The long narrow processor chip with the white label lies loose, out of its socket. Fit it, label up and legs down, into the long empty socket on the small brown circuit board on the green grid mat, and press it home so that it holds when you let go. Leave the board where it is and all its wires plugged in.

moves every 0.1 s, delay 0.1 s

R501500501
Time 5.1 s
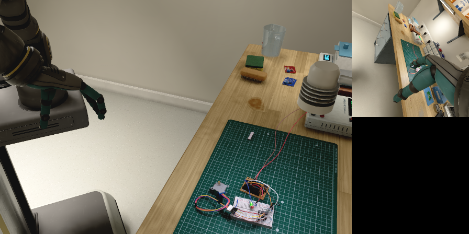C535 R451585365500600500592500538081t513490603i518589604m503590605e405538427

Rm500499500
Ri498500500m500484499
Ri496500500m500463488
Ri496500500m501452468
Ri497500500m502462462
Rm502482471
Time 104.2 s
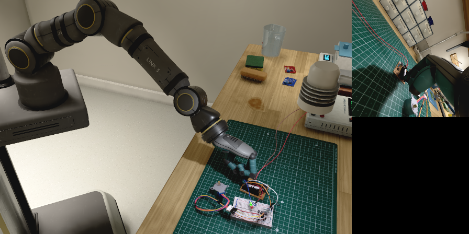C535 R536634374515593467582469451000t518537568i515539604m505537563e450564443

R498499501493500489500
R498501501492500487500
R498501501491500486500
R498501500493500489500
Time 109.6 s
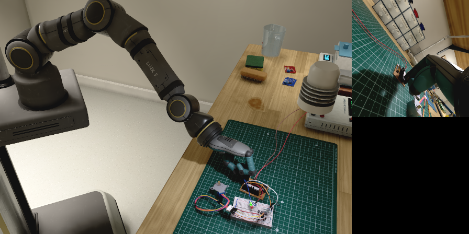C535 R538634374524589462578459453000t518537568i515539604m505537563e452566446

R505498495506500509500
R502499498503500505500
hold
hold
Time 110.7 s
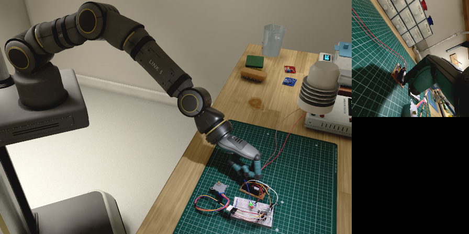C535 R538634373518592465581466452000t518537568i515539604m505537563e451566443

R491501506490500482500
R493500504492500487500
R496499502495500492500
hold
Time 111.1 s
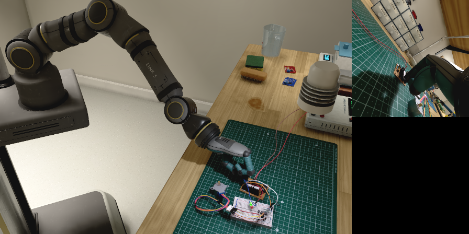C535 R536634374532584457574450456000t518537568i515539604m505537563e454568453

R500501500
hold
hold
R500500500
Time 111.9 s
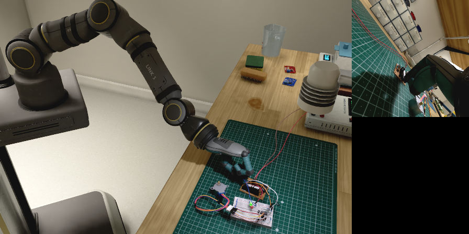C535 R536634374533584456574449456000t518537568i515539604m505537563e454568453

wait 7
R500499501
hold
hold
hold
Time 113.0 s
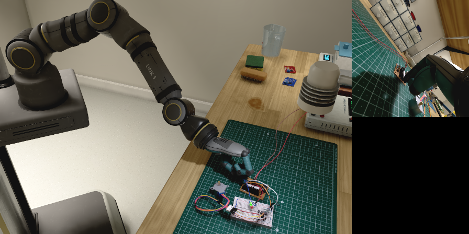C535 R536634374533584456574449456000t518537568i515539604m505537563e454568454

hold
hold
hold
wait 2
R501500501
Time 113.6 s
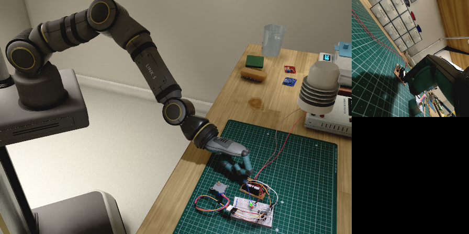C535 R536634374533584456574449456000t518537568i515539604m505537563e454568454

hold
hold
hold
hold
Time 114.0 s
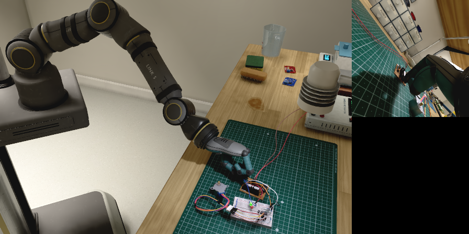C535 R537634374533584456574449456000t518537568i515539604m505537563e454568454

hold
hold
hold
hold
hold
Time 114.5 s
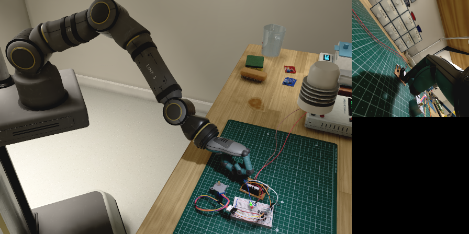C535 R537634374533584456574449456000t518537568i515539604m505537563e454568454

R500499500
hold
hold
R500498500
hold
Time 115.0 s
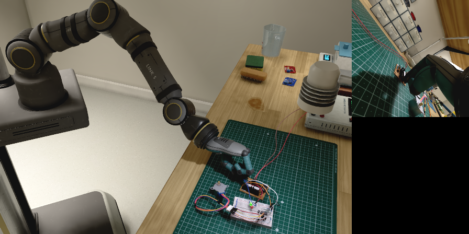C535 R537634374533584456574449456000t518537568i515539604m505537563e454568454

R500497500501500501500
R502498498503500505500
R504498496506500510500
R507498494508500514500
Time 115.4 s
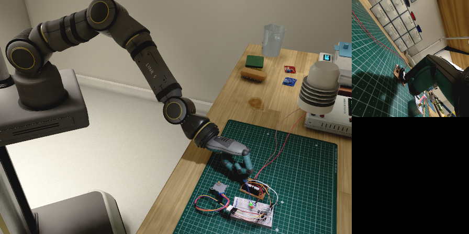C535 R537634374530585458575451455000t518537568i515539604m505537563e453567451

R508497494509500515500
R507497494508500513500
R504498496506500509500
R502499498503500505500
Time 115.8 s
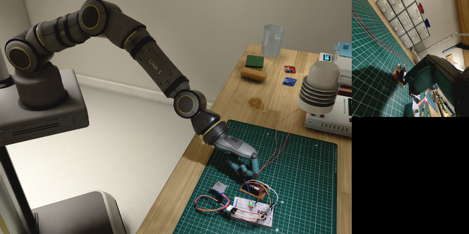C535 R539634373517593466581467451000t518537568i515539604m505537563e451566441

hold
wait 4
R500499500
hold
hold
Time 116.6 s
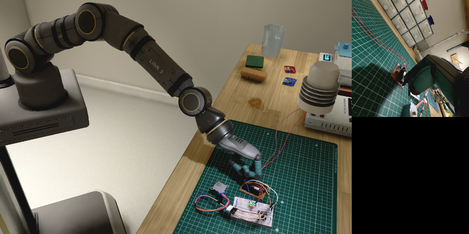C535 R539633372514594467582471451000t518537568i515539604m505537563e450567440

R500500500
R500501500
R500502500
R500503500
R500503500
R500503500
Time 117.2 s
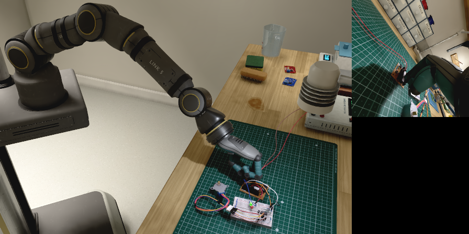C535 R539634372514594467582471451000t518537568i515539604m505537563e451567440

hold
hold
Ri500501500
hold
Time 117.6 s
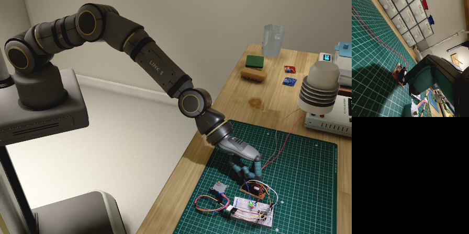C535 R539634372514593467582470451000t518537568i515539604m505537563e451567440

Ri500502501
Ri500501500
hold
Ri499503501
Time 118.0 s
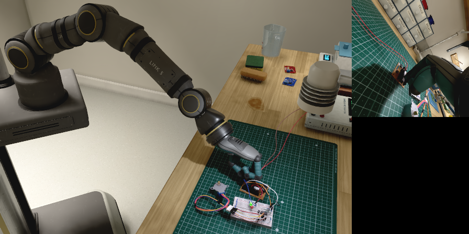C535 R539634372514593467582470451000t518537568i515539604m505537563e451567440

Ri500502501
hold
Ri499503501
hold
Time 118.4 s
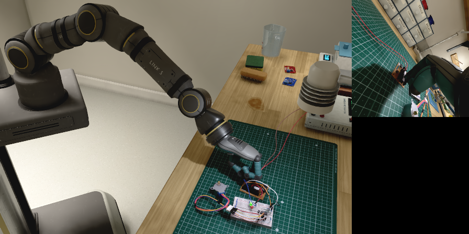C535 R539634372514593467582470451000t518537568i515540605m505537563e451567440

R500501500
R500500500
R501499500
R501498500
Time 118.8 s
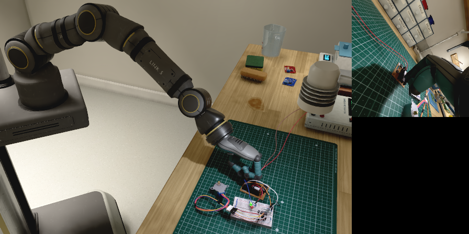C535 R539634372514594467582471451000t518537568i514541605m505537563e451567440

Ri500501500
R501498500i500499500
R501499500i500498499
R501501500
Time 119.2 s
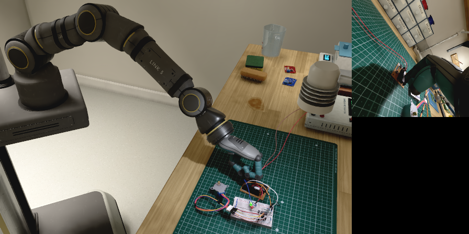C535 R539634372514594467582471451000t518537568i514541605m505537563e451567440

R501502500
R500503500
Ri500503501
hold
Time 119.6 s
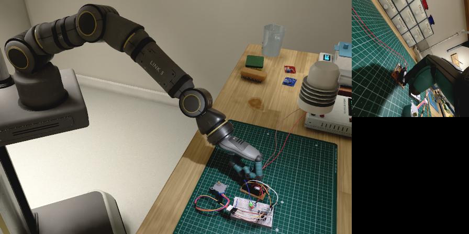C535 R539634372514593467582470451000t518537568i514540604m505537563e451567440

hold
Ri499503501
hold
Ri499502501
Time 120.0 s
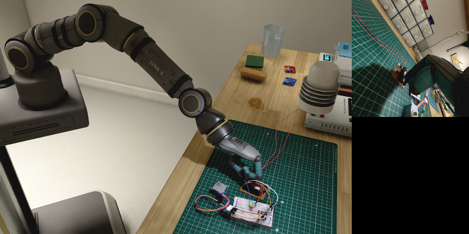C535 R539634372514593467582470451000t518537568i514541605m505537563e451567440

hold
Ri500501500
Ri500497499
hold
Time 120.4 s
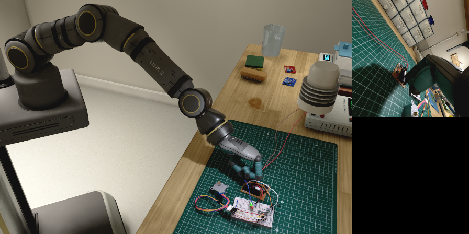C535 R539634372514593467582470451000t518537568i514541605m505537563e451567440

Ri500499500
R500500500i500497499
R500499500
R500497500
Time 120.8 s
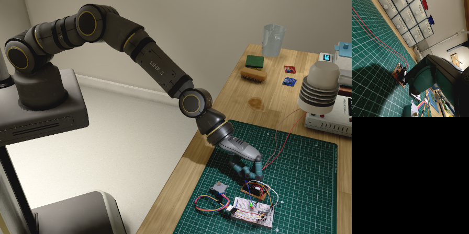C535 R539634372514593467582471451000t518537568i514540604m505537563e451567440

R500496500
Ri500499500
R500498501499500499500i500501500
R497500503496500494500
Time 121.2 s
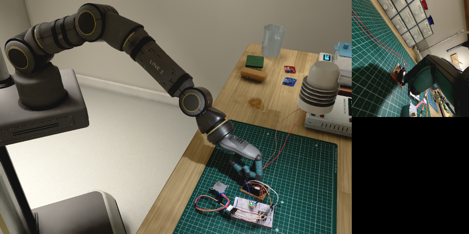C535 R539633372514593467582471451000t518537568i515538604m505537563e450567440

R494502504493500488500
R491503504491500484500
R490502504490500483500e514512541
R492501502492500487500
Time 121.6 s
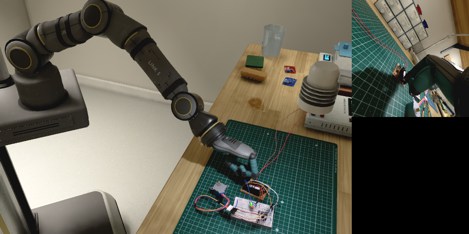C535 R537634373527588460577455454000t518536568i515537604m505537563e453567449

hold
Ri500501501
R500501500
hold
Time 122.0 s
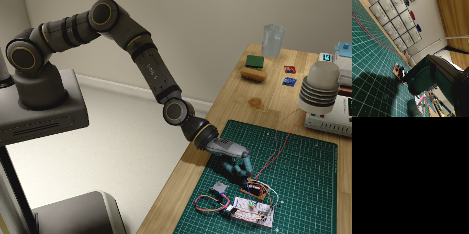C535 R536634373533584457573448456000t518537568i515538604m505537563e455570454

R501501501i499502501
R501500501
R501500502
hold
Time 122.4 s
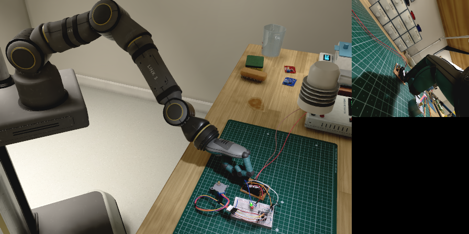C535 R537635373533584456573448456000t518537568i515539604m505537563e455570454

hold
hold
hold
hold
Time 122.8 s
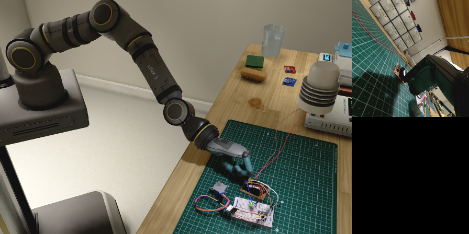C535 R537635373533584456574449456000t518537568i515539604m505537563e455570455

hold
hold
hold
hold
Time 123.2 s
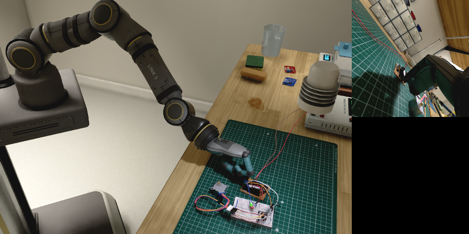C535 R537635373533584456574449456000t518537568i515539604m505537563e455570455

R500499501
hold
R501499502
hold
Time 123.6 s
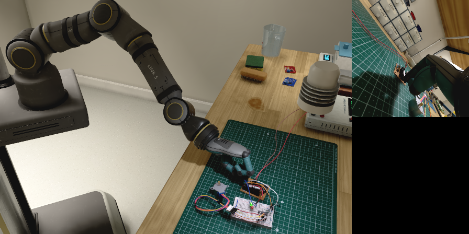C535 R537634374533584456574449456000t518537568i515539604m505537563e455570455

hold
R501500501
hold
hold
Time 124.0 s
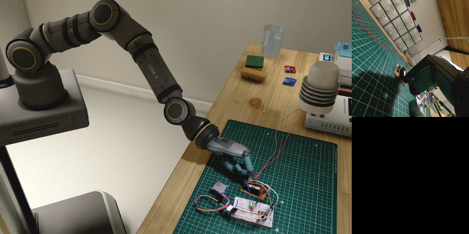C535 R537634374533584456574449456000t518537568i515539604m505537563e455570455

hold
hold
hold
hold
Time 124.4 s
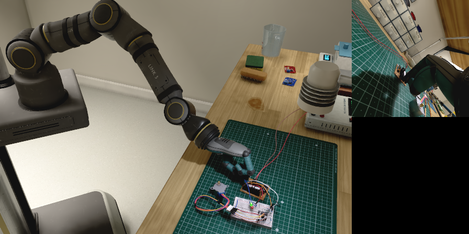C535 R537634374533584456574449456000t518537568i515539604m505537563e455570455

hold
hold
R500500501
hold
R500499502
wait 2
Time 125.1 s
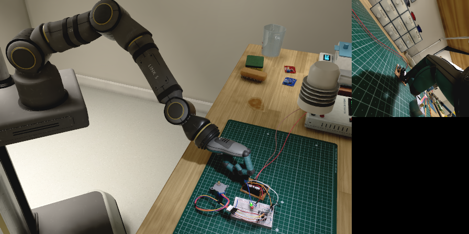C535 R537634374533584456574449456000t518537568i515539604m505537563e455570455

R500500500
hold
hold
hold
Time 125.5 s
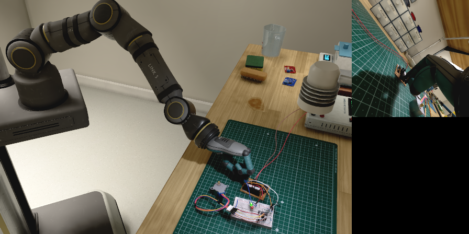C535 R537634374533584456574449456000t518537568i515539604m505537563e455570455

hold
hold
hold
hold
R501499501
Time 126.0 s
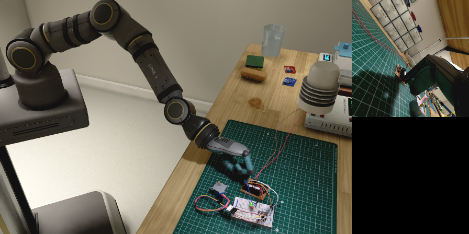C535 R537634374533584456574449456000t518537568i515539604m505537563e455570455

hold
R501498500
R500498500
hold
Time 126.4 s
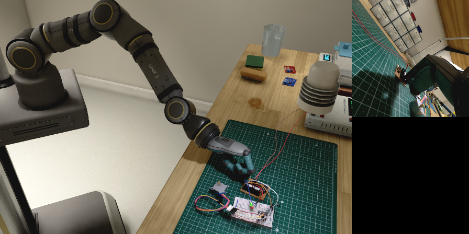C535 R537634374533584456574449456000t518537568i515539604m505537563e455570455

R500498500501500501500
R501498498503500505500
R503498495506501510500
R506497493508500514500
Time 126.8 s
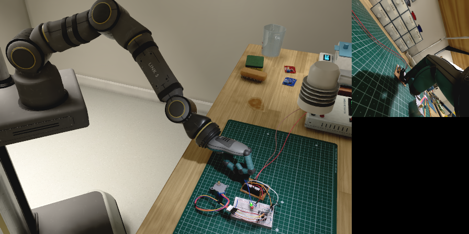C535 R537634374529586459575453454000t518537568i515539604m505537563e454568453

R508497492509500515500
R507496493507500513500
R505497495506500509500
R502498497
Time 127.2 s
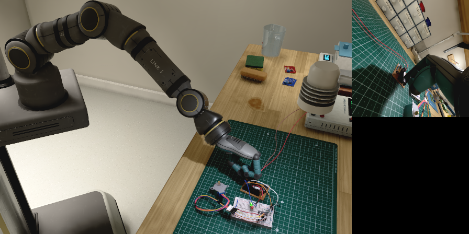C535 R539634372515593466581469451000t518537568i515539604m505537563e451567441

hold
hold
hold
hold
hold
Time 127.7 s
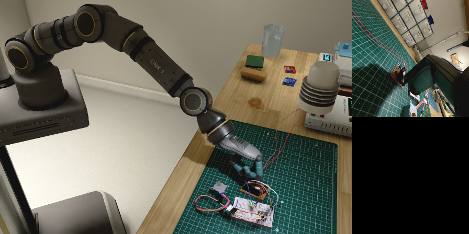C535 R539634372514594468582471450000t518537568i515539604m505537563e450567439

hold
R497501502496500495500
R493502503493500489500
R490502505490500484500
R489500504489500482500
R492498502491500486500
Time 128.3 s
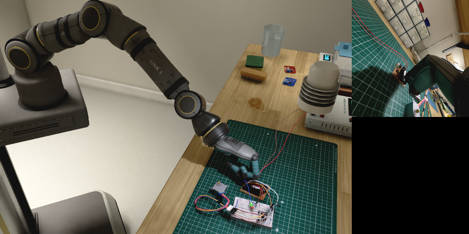C535 R538635373524589462578459453000t518537568i515540604m505537563e454568450

R496498500
R499499500
hold
hold
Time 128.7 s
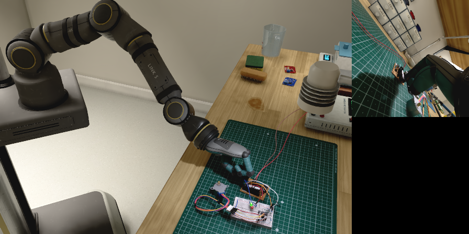C535 R536634373533584456573448456000t518537568i515539604m505537563e455571455

R500501501
R501501501
hold
R501500501
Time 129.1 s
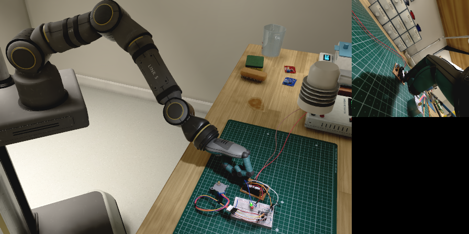C535 R536634373532584456573448456000t518537568i515539604m505537563e456571455

hold
hold
R500499501
hold
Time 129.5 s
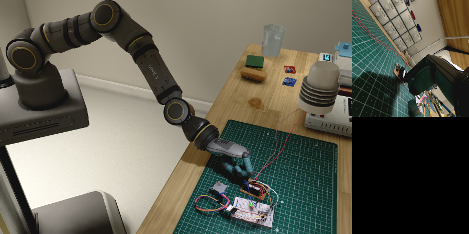C535 R537634373532584456573448456000t518537568i515539604m505537563e456571455

hold
hold
hold
hold
